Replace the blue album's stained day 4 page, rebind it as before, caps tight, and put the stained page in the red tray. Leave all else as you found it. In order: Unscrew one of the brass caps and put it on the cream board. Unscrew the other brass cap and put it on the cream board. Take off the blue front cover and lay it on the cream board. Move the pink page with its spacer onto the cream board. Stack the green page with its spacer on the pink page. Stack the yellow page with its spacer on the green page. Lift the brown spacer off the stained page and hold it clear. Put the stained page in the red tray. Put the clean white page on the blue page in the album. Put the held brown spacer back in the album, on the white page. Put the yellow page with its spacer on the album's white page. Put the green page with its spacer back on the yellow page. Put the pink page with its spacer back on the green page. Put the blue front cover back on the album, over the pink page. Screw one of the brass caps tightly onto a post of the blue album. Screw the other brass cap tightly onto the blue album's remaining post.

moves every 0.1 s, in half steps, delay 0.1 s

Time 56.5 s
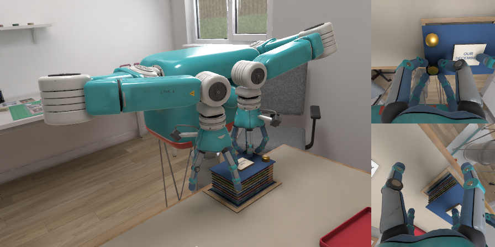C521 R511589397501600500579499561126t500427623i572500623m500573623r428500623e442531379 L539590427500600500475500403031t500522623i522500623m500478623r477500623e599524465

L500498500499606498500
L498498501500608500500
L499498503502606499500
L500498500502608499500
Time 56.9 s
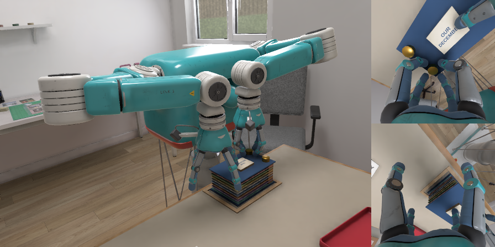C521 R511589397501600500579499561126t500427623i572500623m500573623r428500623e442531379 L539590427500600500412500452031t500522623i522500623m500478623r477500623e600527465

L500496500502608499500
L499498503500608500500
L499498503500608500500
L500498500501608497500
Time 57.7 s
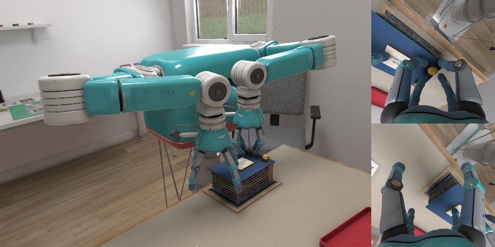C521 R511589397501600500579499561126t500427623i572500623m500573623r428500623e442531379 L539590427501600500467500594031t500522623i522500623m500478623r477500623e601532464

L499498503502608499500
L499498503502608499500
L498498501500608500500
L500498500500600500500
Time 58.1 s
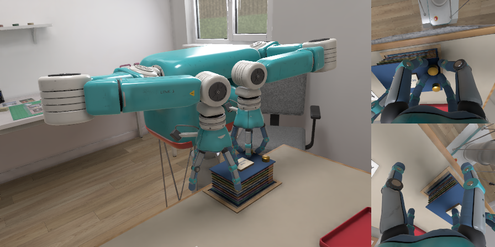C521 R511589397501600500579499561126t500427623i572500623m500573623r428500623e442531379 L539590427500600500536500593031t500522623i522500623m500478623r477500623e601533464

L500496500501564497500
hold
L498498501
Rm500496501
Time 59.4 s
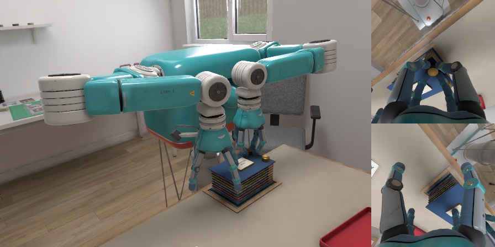C521 R511589397501600500579499561126t500427623i572500623m500573623r428500623e442531379 L539590427500600500567500574018t500515623i516500623m500483624r483500623e601534464

L500498500499408503500t500490494i486500492m500516491r515500492
L501498502498398501500t500489494i485500491m500517491r516500491
L501496502500396500500t500491495i488500493m500515492r513500493
L498496501500394500500t500494497i491500495m500512494r510500495
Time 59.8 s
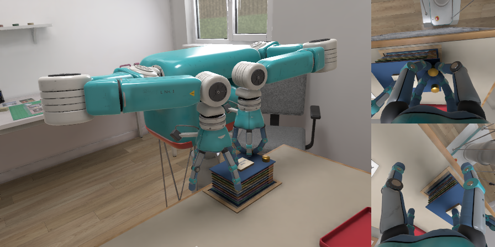C521 R511589397501600500579499561126t500427623i572500623m500573623r428500623e442531379 L539591427500600500512500599015t500514622i514500622m500485622r485500622e601533464

L498496501498392501500t500492496i489500494m500514493r512500494
L499496503498392501500t500494497i491500495m500512494r511500495
Rm500496502 L499496503501394502500
L499496503501394502500t500493497i489500495m500514494
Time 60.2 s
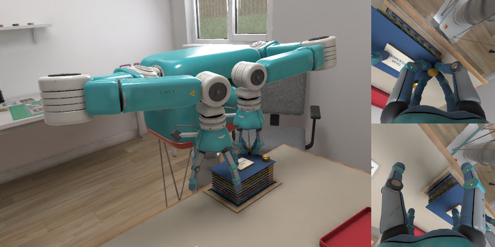C521 R511589397501600500579499561126t500427623i572500623m500573623r428500623e442531379 L539591427500600500437501578016t500514622i514500622m500485622r485500622e601532464

L499496503498396501500t500491496i487500493m500515492r513500493
L499496503498394501500t500490495i485500492m500517491r515500492
L499496503500394500500t500489494m500518490r516500491
L499496503500394500500r515500492
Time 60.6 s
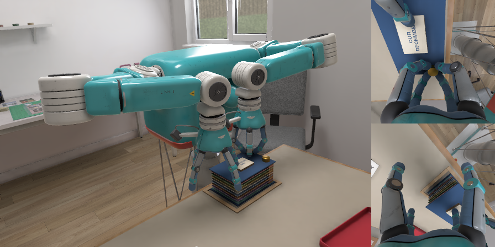C521 R511589397501600500579499561126t500427623i572500623m500573623r428500623e442531379 L539591427500600500400500509015t500514622i514500622m500485622r485500622e600530464

L497496504498394501500i484500491
L497496504498394501500
L499496503499394503500
L499496503499394503500
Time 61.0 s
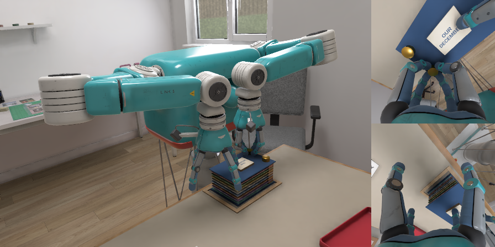C521 R511589397501600500579499561126t500427623i572500623m500573623r428500623e442531379 L539591427500600500424500434015t500514622i514500622m500486622r486500621e600527465

L497496504500394500500e495480503
L497496504500394500500
L496496502500394500500
L496494502499394503500
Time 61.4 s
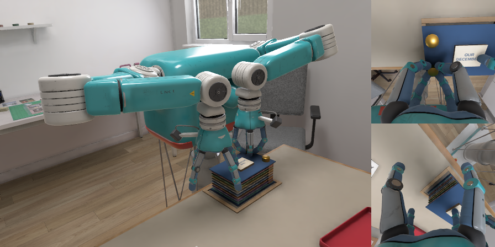C521 R511589397501600501579499562126t500427623i572500623m500573623r428500623e442531379 L539591427500600500495500400015t500514622i514500622m500486622r486500621e599524465

L496496502498394501500
L496496502500394500500
Rm500496502 L496494502501394502500
L496496502499396503500
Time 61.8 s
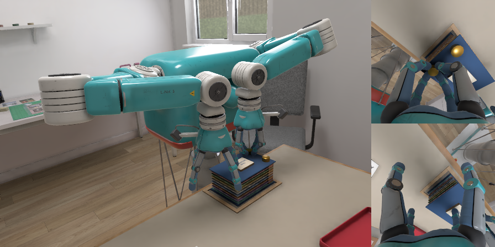C521 R511589397501600501579499561126t500427623i572500623m500573623r428500623e442531379 L539591427501600500568500427015t500514622i514500622m500486622r486500621e598520465

L496496502498394501500
L496494502498394501500
L496496502500402500500e485472505
L496496502500440500500i485501491m500516491r515501492
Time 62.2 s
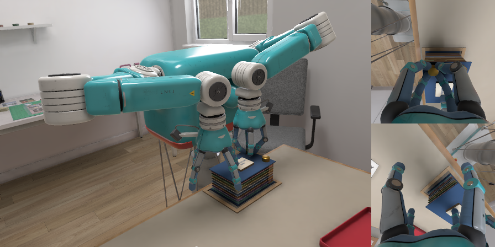C521 R511589397501600501579499561126t500427623i572500623m500573624r428500623e442531379 L539591427500600500600500498015t500514622i514500622m500486622r485500622e596516466

L496494502500478500500i485501492r515501492
hold
Rm500496501 Li485501492r515501492
Lt500491495i489501494m500512494r512501494
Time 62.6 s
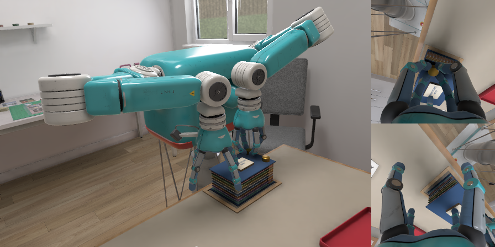C521 R511589397501600501579499561126t500427623i572500623m500573624r428500623e442531379 L539591427501600500597499525015t500514622i514500622m500486622r485500622e594513467

Rm500496501 L496494502498504501500t500497498i496500498m500504498r504500498
L496492502498508501500t500501500i501500500m500499500r499500500
L498492501500516500500t500502500i502500500m500498500r498500500
L498494501500528500500t500503500i503500500m500497500r497500500
L498496501500560500500t500503500i504500500m500496500r497500500
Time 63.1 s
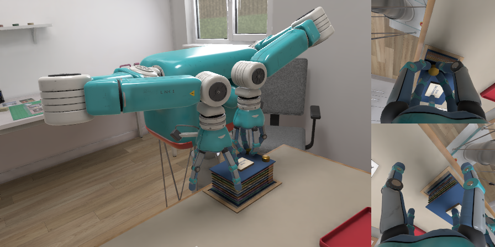C521 R511589397501600501579499561126t500427623i572500623m500572623r428500623e442531379 L539590427500600500598500520019t500516623i515500622m500484623r483500622e595513467

L500496500502592499500t500503500r497500500
L500498500501604497500m500497500r499500500
L501500502499606498500t500502500i503500500m500497500r499500500
L499498503500608500500t500502500i503500500r498500500
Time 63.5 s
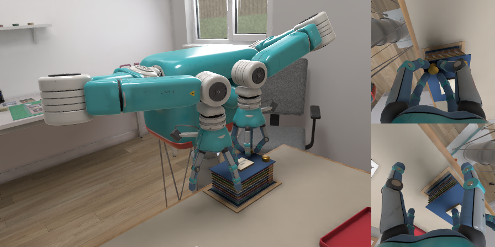C521 R511589397501600500579499561126t500427623i572500623m500572623r428500623e442531379 L539590427500600500592500460026t500520623i519500622m500481622r480500622e597517466

L501498502502608499500i503500501r498500501
L500498500501606497500m500499501r498500501
L498498501499608498500
L498496501500610500500
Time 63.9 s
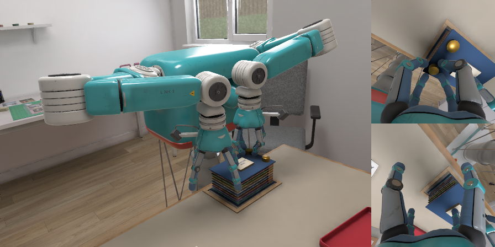C521 R511589397501600500579499561126t500427623i572500623m500573623r428500623e442531379 L539590427500600500525500403030t500522623i522500623m500478623r478500623e599522465

L500498500502608499500
L500498500499608498500
L499498503500608500500
Rm500497502 L499498503500606500500
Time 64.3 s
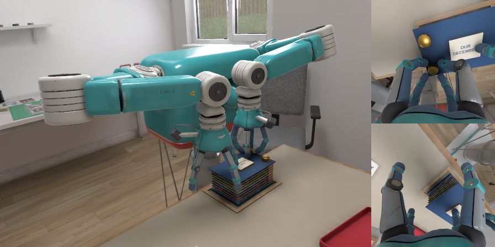C521 R511589397501600500579499561126t500427623i572500623m500573623r428500623e442531379 L539590427500600500455500411031t500522623i522500623m500478623r478500623e599525465

L500498500501608497500
L498498501501608497500
L498498501500608500500
Rm500496501 L501498502500608500500
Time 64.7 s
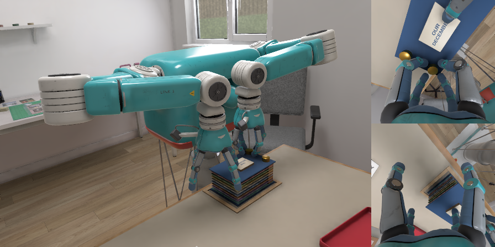C521 R511589397501600500579499561126t500427623i572500623m500573623r428500623e442531379 L539590427501600500404501471031t500522623i522500623m500478623r478500623e600528464

L500498500502608499500
L498498501502608499500
L498496501500608500500
L498496501500606500500
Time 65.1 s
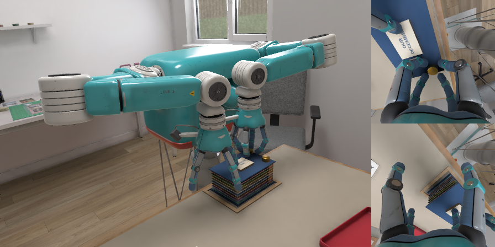C521 R511589397501600500579499561126t500427623i572500623m500573623r428500623e442531379 L539590427500600500414500550031t500522623i522500623m500478623r478500623e601531464

L501498502499606498500
L498500501499608498500
L498498501502610499500
L498496501502610499500
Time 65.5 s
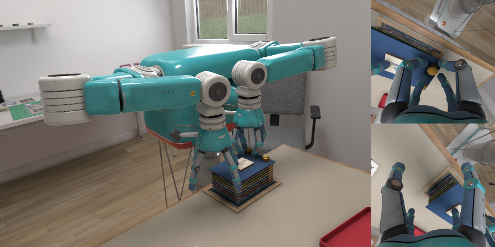C521 R511589397501600500579499561126t500427623i572500623m500573623r428500623e442531379 L539590427500600500477500597031t500522623i522500623m500478623r478500623e601533464

Rm500497501 L500498500500608500500
L501498502499608498500
L501498502499598498500
L498498501502562499500
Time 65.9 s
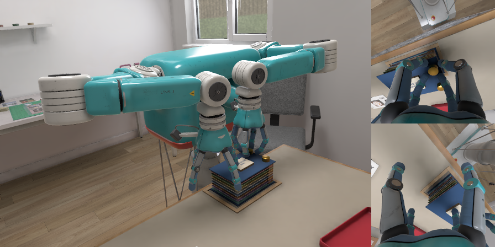C521 R511589397501600500579499561126t500427623i572500623m500573623r428500623e442531379 L539590427500600500555500583031t500522623i522500623m500478623r478500623e601534464

L498498501502522499500
hold
hold
L500498500498498501500t500496501i495500500m500506500r505500500
